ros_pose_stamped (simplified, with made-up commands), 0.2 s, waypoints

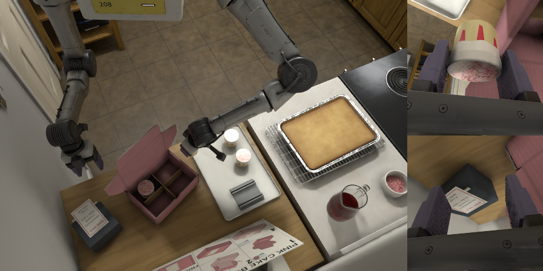R 434 -159 161, 23 23 -95, -27 95 17, 66. L 331 179 136, -21 -23 -95, 75 -67 0, 57. Base. Camera 888 240 1242, -48 -2 -88, -3 100 0
right_pose: {position: {x: 0.4338, y: -0.1591, z: 0.1611}, orientation: {x: -0.126, y: 0.978, z: 0.101, w: 0.129}}
right_gripper: {position: 0.0655}
left_pose: {position: {x: 0.3312, y: 0.1787, z: 0.1361}, orientation: {x: 0.901, y: 0.404, z: -0.142, w: 0.064}}
left_gripper: {position: 0.0574}
base: {forward: 0.0000, left: 0.0000, turn_left: 0.000}

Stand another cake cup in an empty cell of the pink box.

right_pose: {position: {x: 0.4340, y: -0.1586, z: 0.1616}, orientation: {x: -0.126, y: 0.978, z: 0.101, w: 0.129}}
left_pose: {position: {x: 0.3691, y: 0.1232, z: 0.1360}, orientation: {x: 0.902, y: 0.404, z: -0.143, w: 0.061}}
left_gripper: {position: 0.0546}
base: {forward: 0.0000, left: -0.0001, turn_left: 0.000}
